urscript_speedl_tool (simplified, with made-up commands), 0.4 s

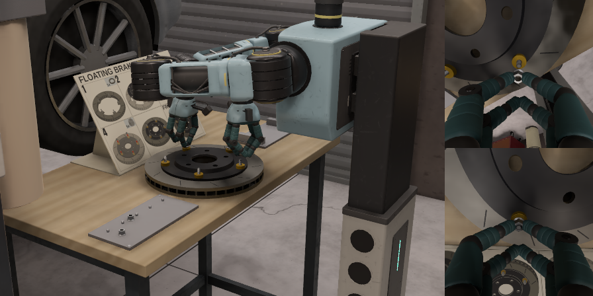R -119 630 1781, -9 99 5, -51 0 -86, 6, tips 19 -11 129, 19 11 131, -19 5 128, -19 -5 128. L 58 604 1613, 3 99 -10, 93 0 36, 6, tips 19 10 130, 19 -12 131, -19 -4 128, -19 6 128. Base. Camera 1546, 0 35 94, 100 0 0

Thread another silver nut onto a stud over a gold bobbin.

right: speedl(in_tool([0.000, 0.000, 0.000, 0.00, 0.00, 0.00]), a=5)
right: rq_move(255)
right: set_thumb([0.000, 0.000, 0.000])
right: set_index([0.000, 0.000, 0.000])
right: set_middle([0.000, 0.000, 0.000])
right: set_ring([0.000, 0.000, 0.000])
left: speedl(in_tool([-0.003, -0.003, 0.001, 0.00, 0.00, 0.00]), a=5)
left: rq_move(255)
left: set_thumb([0.000, 0.000, 0.000])
left: set_index([0.000, 0.000, 0.000])
left: set_middle([0.000, 0.000, 0.000])
left: set_ring([0.000, 0.000, 0.000])
set_base([0.000, 0.000, 0.000])
